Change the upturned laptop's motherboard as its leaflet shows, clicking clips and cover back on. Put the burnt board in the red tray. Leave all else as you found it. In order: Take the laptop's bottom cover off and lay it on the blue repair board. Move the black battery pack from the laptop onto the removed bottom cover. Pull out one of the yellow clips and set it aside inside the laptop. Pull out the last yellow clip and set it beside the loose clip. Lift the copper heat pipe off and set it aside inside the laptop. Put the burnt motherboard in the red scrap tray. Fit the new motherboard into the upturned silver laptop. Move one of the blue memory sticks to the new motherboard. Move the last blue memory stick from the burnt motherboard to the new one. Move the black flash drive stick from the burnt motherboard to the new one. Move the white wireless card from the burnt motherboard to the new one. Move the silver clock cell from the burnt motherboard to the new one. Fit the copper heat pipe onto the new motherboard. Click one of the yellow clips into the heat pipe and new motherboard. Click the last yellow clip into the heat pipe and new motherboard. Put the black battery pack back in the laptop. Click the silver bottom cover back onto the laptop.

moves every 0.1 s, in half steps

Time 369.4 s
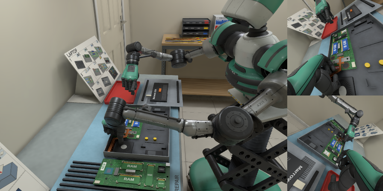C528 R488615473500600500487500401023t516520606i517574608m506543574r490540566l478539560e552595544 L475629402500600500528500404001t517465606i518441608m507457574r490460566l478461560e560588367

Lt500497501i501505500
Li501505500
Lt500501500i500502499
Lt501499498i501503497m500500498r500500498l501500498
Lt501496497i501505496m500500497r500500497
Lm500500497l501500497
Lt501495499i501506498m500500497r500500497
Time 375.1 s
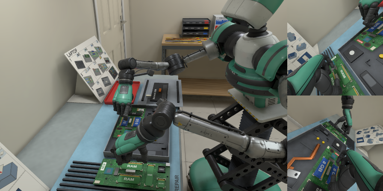C528 R483622430500600500488500401023t516520606i517574608m506543574r490540566l478539560e541592511 L488620365500600500598500480022t517479606i517427608m507457574r490460566l479461560e591586338

L494528479500482500500
L498518494
hold
hold
hold
R505510503
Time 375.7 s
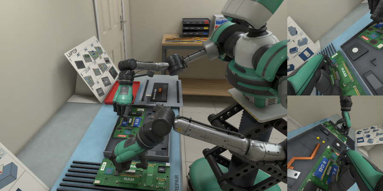C528 R483622430500600500487500401023t516520606i517574608m506543574r490540566l478539560e541592511 L487624363500600500599500486023t516480606i516426608m507457574r490460566l479461560e591587338

R508522504
R509530505
R508528504
R507524502
R503518500
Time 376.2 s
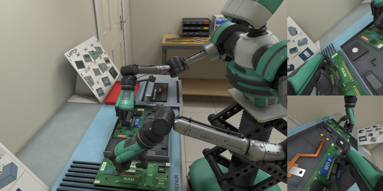C528 R485629430500600500487500401023t516520606i517574608m506543574r490540566l478539560e543596513 L487623363500600500599500486023t516480606i516426608m507457574r490460566l479461560e591587338

hold
hold
R500502500t501503500i500497500
Rt501505500i500495500
Rt501505500
Ri501495500
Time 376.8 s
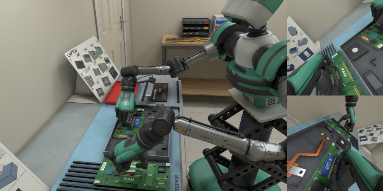C528 R485630430500600500487500401017t517524606i517570608m506543574r490540566l478539560e544596513 L487624363500600500599500486023t516480606i516426608m507457574r490460566l479461560e591587338

Rt500502500i500495500
R500500500500502500500i500495500
Rt500500499i500498499
Rt500505498i501494497m500500498r500500498l501500498
Rt501511496i502490495m500500497r500500497
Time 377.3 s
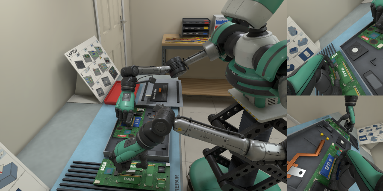C528 R485630430500600500487500401015t517524606i517567608m506543574r490540566l478539560e544597513 L487623363500600500599500486023t516480606i516426608m507457574r490460566l479461560e591587338

Rt501512496i502489495m500500497l501500497
Rt501513496i502487495m500500497r500500497
Rt501513495m500500497r500500497l501500497
Rm500500497
Rm500500497r500500497l500500498
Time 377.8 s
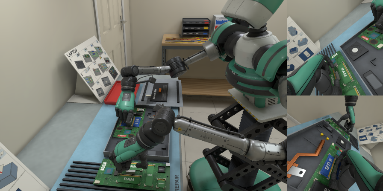C528 R485630430500600500487500401014t517526607i517566608m506543569r490540561l479539555e544597513 L487623363500600500599500486023t516480606i516426608m507457574r490460566l479461560e591587338

Rm500500497l500500498
hold
R500498500m500500497r500501498l500501498
R500486500e495488504
R500472500
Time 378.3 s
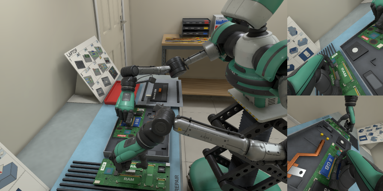C528 R485629430500600500487500401014t517526607i517566608m506543564r490541558l479540552e543596513 L487624363500600500599500486023t516480606i516426608m507457574r490460566l479461560e591587338

R500458500m500501498r500501498l500501499
R502454506
R496446527
R490444552500498500500m500501500r499501499l500501499
R483456581
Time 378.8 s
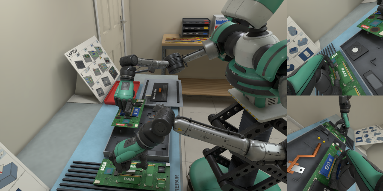C528 R484618435499600500487500401014t517526607i517566608m506545562r490542556l478541551e542592516 L487624363500600500599500486023t516480606i516426608m507457574r490460566l479461560e591586338

R481474600
R477490611
R477494611500498500500
R477498611
R478500613
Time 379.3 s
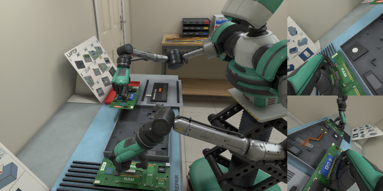C528 R478614462499600499488499401015t517526607i517566608m506545563r490542556l478542551e544591531 L487624363500600500599500486023t516480606i516426608m507457574r490460566l479461560e591586338

R478498613
R475498613
R475500613501498502500
R475504610e510482538
R479518602e509486531
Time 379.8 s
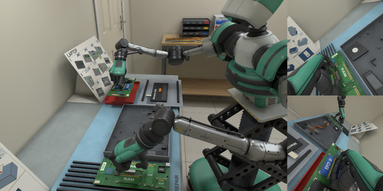C528 R471615491499600499489499401015t517526607i517566608m506545563r490542556l478542551e547588541 L487624363500600500599500486023t516480606i516426608m507457574r490460566l479461560e591587338

R484534585e509494521
R489538553500500500500
R494534525
R499520506
hold
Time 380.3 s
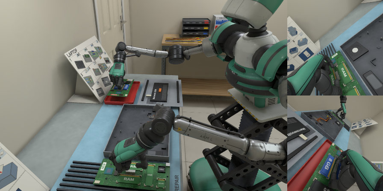C528 R469623503499600499489499401015t517526607i517566608m506545563r490542556l478542551e549588544 L487624363500600500599500486023t516480606i516426608m507457574r490460566l479461560e591587338

hold
hold
hold
R504510502500496500500
R505520503500492500500
R505528503
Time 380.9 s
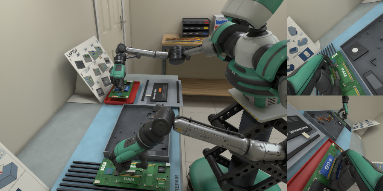C528 R469626503499600499493499400015t517526607i517566608m506545563r490542556l478542551e549589544 L487624363500600500599500486023t516480606i516426608m507457574r490460566l479461560e591587338

R504526502
R503522500
R501516502
R500508500
R500504500t501510496i502489495r500501500
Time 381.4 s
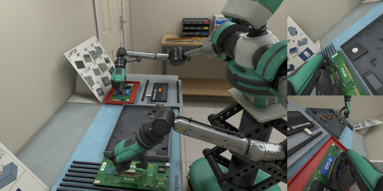C528 R470631504499600499493499400015t517526607i517566608m506545563r490542556l478542551e549591544 L487623363500600500599500486023t516480606i516426608m507457574r490460566l479461560e591587338

Rt500503499i501496499
Rt500499500i500501500r500499500
Rr500499500
Rt499498500i499502500
Rt499497500i499502500
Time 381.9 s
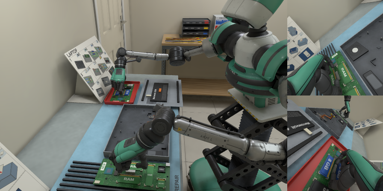C528 R470631504499600499493499400017t517524607i517568608m506545563r490542556l478542551e549591543 L487623363500600500599500486023t516480606i516426608m507457574r490460566l479461560e591587338

Rt499494500i499506500m500499502r500500501l500499501
Rt500496499m500499505r500499504
Ri500504499m500498507r500499507l501498505
Rm500499507l501499504
Rm500500506r500499504l501499506
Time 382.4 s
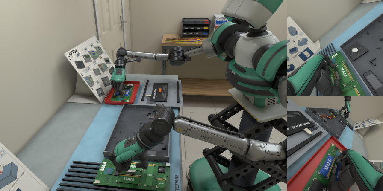C528 R470631504499600499493499400024t517520606i517574608m506543571r490541562l478540555e549591544 L487624363500600500599500486023t516480606i516426608m507457574r490460566l479461560e591587338

Rm500500504r500499503
Rr500500502l500499504
Rm500500501r500500502l500500502
Rm500500501l500500501
Rr500500501 L502502499
L503510497
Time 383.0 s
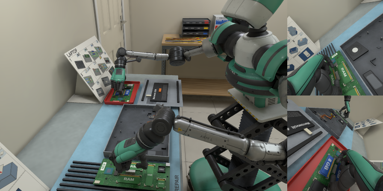C528 R470631504499600499493499400024t517520606i517574607m506543574r490540566l478539559e549591544 L487624363500600500599500486023t516480606i516426608m507457574r490460566l479461560e591587338

L505518496
L505522496500498500500
L502520496
L502518499
L502514499
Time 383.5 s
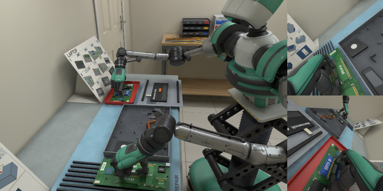C528 R470631504499600499493499400024t517520606i517574607m506543574r490540566l478539559e549591544 L488629362500600500599500486023t516480606i516426608m507457574r490460566l479461560e593588338

L500508500
L500502500
hold
Lt500498500i500503500
Lt501496500i501505500
hold
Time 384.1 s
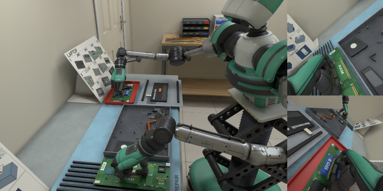C528 R470631504499600499493499400024t517520606i517574607m506543574r490540566l478539559e549591544 L488630362500600500599500486019t516478606i517430607m507457574r490460566l479461560e593588338

Lt501496500i501505501
Li500504501
Lt500497500i500504501
Lt500500499i500501499
Lt500496498i501505498m500500498r500500498l500500498
Lt501491496i502509495m500500497r500500497l500500497
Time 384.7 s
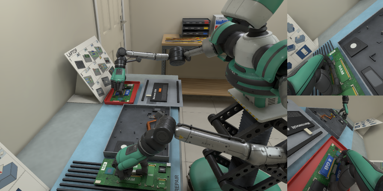C528 R470631504499600499493499400024t517520606i517574607m506543574r490540566l478539559e549591544 L488630362500600500599500486015t517476606i517434607m507457573r490460566l479461560e593588338

Lt501490497i502510496m500500497
Lt501489496i502512495m500500497r500500497l501500497
Lm500500497r500500497
Lm500500497l501499498
Lm500500497r500500497l500500498
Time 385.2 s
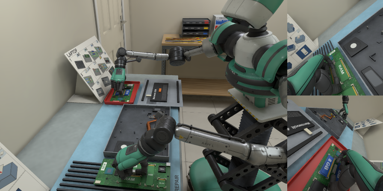C528 R470631504499600499493499400024t517520606i517574607m506543574r490540566l478539559e549591544 L488630362500600500599500486014t517474606i518434607m507456568r490460561l479461555e593588338

hold
R500498500 L500498500t500489496m500500497r500500497l500500498
R502488499 L500488500
R502474499t499499500i499501500 L500474500500498500500
R503464500 L500458503498488501500m500499498r499499498l500499498
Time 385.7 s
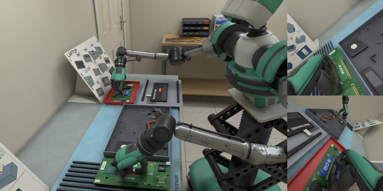C528 R470629503499600499493499400024t517520606i517574607m506543574r490540566l478539559e549590544 L488628362500600500599500487014t517474607i518434608m507456565r491460558l479460553e592588338

R503458500t499497501i499503500 L500450510500476500500
R504454499 L500448526500466500500
R509452498t500497501i500503500 L500454538500462500500m500499499r500498499l500499499
R527464499502502499500t499497502i499503502 L501466548500460500500
R540480499t500498501i500502501 L500476554500460500500
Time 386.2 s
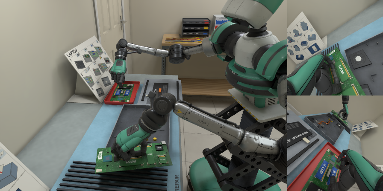C528 R471619503499600499493499400029t516516607i516577608m506543574r490540566l478539559e550588546 L488617368500600500599500511014t517474607i518434608m507455563r490458556l478459551e588587339

R537508498t499496504i499504505 L499484562500460500500
R522528498500500497500 L500490570499460498500
R507534499t500497504i500503505 L499494575499460498500
R503526500i500501502 L499498578497458500500e441512555
R501512502 L498498581498458501500e441508561
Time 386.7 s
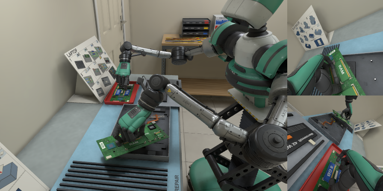C528 R477623503500600500492500400036t515511612i515583614m506543574r490540566l478539559e554592550 L487615387500600500587500549015t517474607i518434608m507455563r490457556l478458551e575591350

L500496580500460500500
R500500500 L500496580500460500500
L500498580500460500500
L500498580500460500500e449498580
L500498580500460500500e445454562
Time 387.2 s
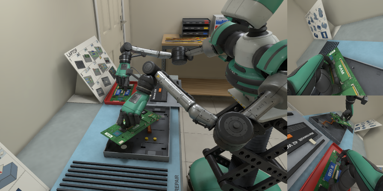C528 R477624503500600500492500400036t515511613i515583614m506543574r490540566l478539559e554592549 L487615405500600501567500574015t517474607i518434608m507455563r490457556l478458551e561592369

L499500575499460498500e442412546
L499500565500460500500e448398544
L500506557500460500500e459418554
L500510551500460500500e471440562
L499522547500460500500e480466568
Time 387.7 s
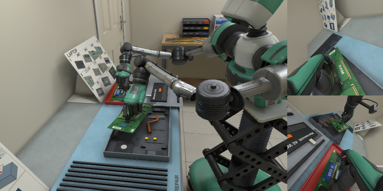C528 R477624503500600500492500400036t515511613i515583614m506543574r490540566l478539559e554592549 L486617424500600501535499594015t517474607i518434608m507455563r490457556l478458551e549573383

L500528541501464502500e486486565
L501532527501474502500e492498548
L500526513501482502500e496500527
L500514503
hold
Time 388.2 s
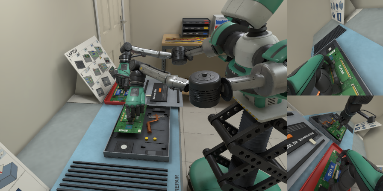C528 R477624503500600500492500400036t515511613i515583614m506543574r490540566l478539559e554592549 L486624431499600501513499599015t517474607i518434608m507455563r490457556l478458551e547571393

hold
hold
hold
hold
L497506500502500499500
L494512499504502499500e500496500
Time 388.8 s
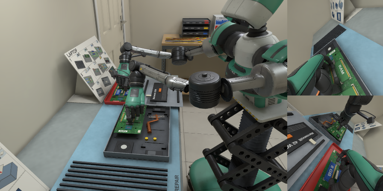C528 R477624503500600500492500400036t515511613i515583614m506543574r490540566l478539559e554592549 L486624431500600502514498599015t517474607i518434608m507455563r490457556l478458551e547571393

L494516499e500494500
L494514499e500494500
L497514500e498500501
L498510501
L501510502
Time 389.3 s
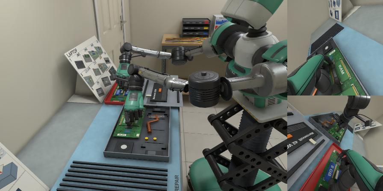C528 R477624503500600500492500400036t515511613i515583614m506543574r490540566l478539559e554592550 L485628431500600503515497599015t517474607i518434608m507455563r490457556l478458551e547571393

L503508500
L502506499
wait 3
Lt500494498i501507498
Lt500500501i500501500
Lt500501500i500499500
Lt500502500i500498500
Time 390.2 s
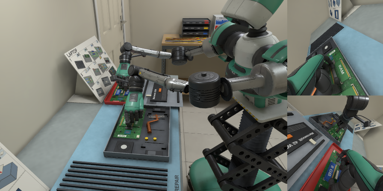C528 R477624503500600500492500400036t515511613i515583614m506543574r490540566l478539559e554592550 L485629431500600503515497599016t517475607i518433608m507455563r490457556l478458551e547571394

Lt500503499i500497500
Lt500503500i500497500
Lt499505500i499493500m500501504r500500503l500501503
Lt499503500i498493500m500502507r500501504
Li498493500m500502508r500502507l501502506
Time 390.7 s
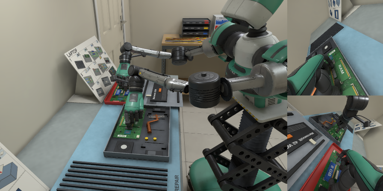C528 R477624503500600500492500400036t515511613i515583614m506543574r490540566l478539559e554592550 L485629431500600503515497599024t517480607i517426607m507456568r490458559l478459553e547572394

Lm500501507
L500494500i499497501r500500504l500500503
L500480500m500499503r500500502l500500502
L500468500502504499500i500501501r500500502l500500502e499470493
L500462497500512500500i500503500e499460483
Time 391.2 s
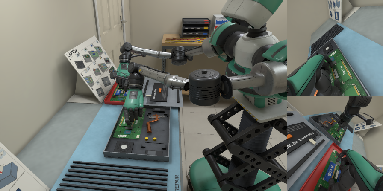C528 R477623503500600500492500400036t515511613i515583614m506543574r490540566l478539559e554592549 L485625431500600504517496599025t516480607i516424608m507456574r490459565l478461558e547569393

L501460492500524500500r500500502e500462472
L503458485500532500500
L502456478500538500500i500501500l500500501
L505464471500540500500
L504474463499540498500
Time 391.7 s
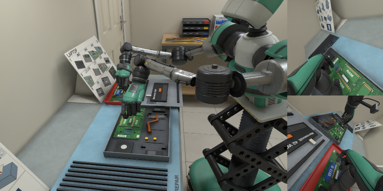C528 R477624503500600500492500400036t515511613i515583614m506543574r490540566l478539559e554592549 L485615426500600503546497589024t516480607i516426608m507456574r490459566l478461560e548561381

L503480459499540498500
L504486453500540500500
L505490449500540500500
L506494444498540501500
L506498441500540500500
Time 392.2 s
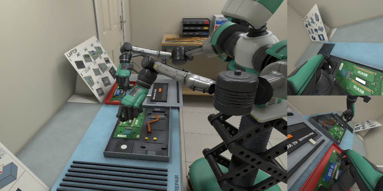C528 R477624503500600500492500400036t515511613i515583614m506543574r490540566l478539559e554592549 L487612413500600501574499567024t516480607i516426608m507456574r490459566l478461560e556559364

L505500439500540500500
L506500441500540500500
R500504500 L506502444500540500500
R500514500 L505502449500538500500
R500522500 L505502455500538500500
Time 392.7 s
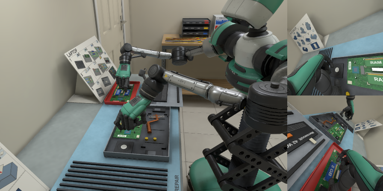C528 R477625503500600500492500400036t515511613i515583614m506543574r490540566l478539559e554592549 L488613399500600501592500538024t516480607i516426608m507456574r490459566l478461560e569560347

R500524500 L506502459500536500500
R501522502 L504504461500528500500
R501518502 L504506463500518500500
R500512500 L503506475500510500500
R500506500 L501504489
